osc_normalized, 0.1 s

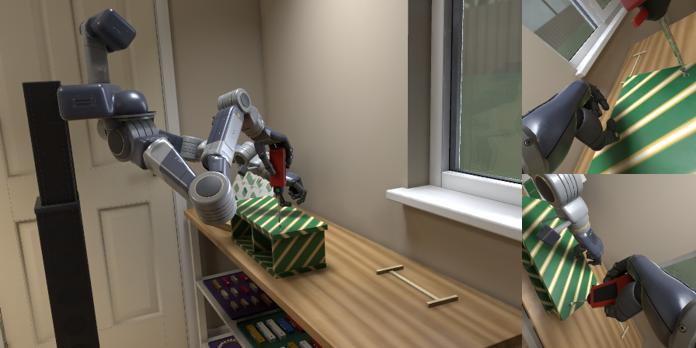R 461 -212 1084, 17 -8 -98, 85 51 10, 36, tips 0 19 123, 22 66 124, 6 74 126, -12 78 122, -27 68 109. L 572 -116 934, 24 -19 -95, -61 73 -30, 8, tips 18 -30 107, 18 -64 108, 6 -43 74, -10 -40 66, -22 -39 59. Base. Camera -62 -1394 1330, 37 91 -20, 92 -39 -6

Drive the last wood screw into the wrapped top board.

[0.002, 0.005, -0.004, 0.000, 0.000, 0.000, 0.56, -0.003, 0.012, -0.006, 0.000, 0.000, 0.000, 0.000, 0.000, 0.000, 0.000, 0.000, 0.000, 0.000, 0.000, 0.000, 0.000, 0.000, 0.000, 0.000, 0.000, 0.000, 0.83, 0.000, 0.000, 0.000, 0.000, 0.000, 0.000, 0.000, 0.000, 0.000, 0.000, 0.000, 0.000, 0.000, 0.000, 0.000, 0.000, 0.000, 0.000]
